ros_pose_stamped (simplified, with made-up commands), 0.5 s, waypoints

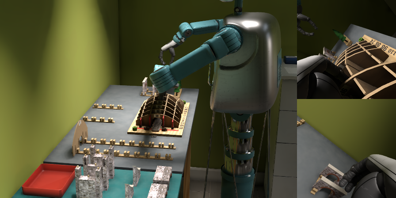R 501 -358 194, 0 0 -100, 100 1 0, 26, tips 15 27 124, 24 67 126, 7 67 126. L 411 20 88, 19 -6 -98, -19 98 -10, 6, tips 14 -36 124, 24 -57 125, 7 -58 125. Base. Camera -295 2091 817, 33 -89 -31, -94 -35 0
right_pose: {position: {x: 0.5007, y: -0.3581, z: 0.1941}, orientation: {x: 0.704, y: 0.710, z: -0.001, w: 0.000}}
right_gripper: {position: 0.0255}
right_thumb: {thumb_x: 0.0151, thumb_y: 0.0266, thumb_z: 0.1243}
right_index: {index_x: 0.0235, index_y: 0.0670, index_z: 0.1257}
right_middle: {middle_x: 0.0065, middle_y: 0.0672, middle_z: 0.1255}
left_pose: {position: {x: 0.4115, y: 0.0196, z: 0.0875}, orientation: {x: -0.102, y: 0.990, z: -0.040, w: 0.090}}
left_gripper: {position: 0.0064}
left_thumb: {thumb_x: 0.0145, thumb_y: -0.0361, thumb_z: 0.1240}
left_index: {index_x: 0.0235, index_y: -0.0571, index_z: 0.1251}
left_middle: {middle_x: 0.0067, middle_y: -0.0579, middle_z: 0.1252}
base: {forward: 0.0000, left: 0.0000, turn_left: 0.000}

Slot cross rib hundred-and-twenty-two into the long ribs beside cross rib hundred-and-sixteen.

right_pose: {position: {x: 0.5007, y: -0.3580, z: 0.1941}, orientation: {x: 0.704, y: 0.710, z: -0.001, w: 0.000}}
right_gripper: {position: 0.0258}
right_thumb: {thumb_x: 0.0152, thumb_y: 0.0263, thumb_z: 0.1243}
right_index: {index_x: 0.0235, index_y: 0.0671, index_z: 0.1257}
right_middle: {middle_x: 0.0065, middle_y: 0.0671, middle_z: 0.1255}
left_pose: {position: {x: 0.4115, y: 0.0198, z: 0.1241}, orientation: {x: -0.102, y: 0.990, z: -0.040, w: 0.090}}
left_gripper: {position: 0.0112}
left_thumb: {thumb_x: 0.0145, thumb_y: -0.0331, thumb_z: 0.1240}
left_index: {index_x: 0.0235, index_y: -0.0593, index_z: 0.1251}
left_middle: {middle_x: 0.0067, middle_y: -0.0601, middle_z: 0.1252}
base: {forward: 0.0000, left: -0.0002, turn_left: 0.000}
